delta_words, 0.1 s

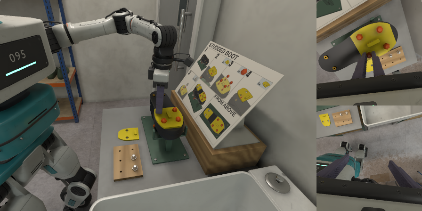R -293 89 194, 0 100 0, -12 0 -99, 128. L 26 358 535, 0 100 0, -8 0 -100, 17. Base. Camera 536, 3 54 84, 100 -6 0

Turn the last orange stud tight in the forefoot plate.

R right 0 L down 1 cw 26 open 15
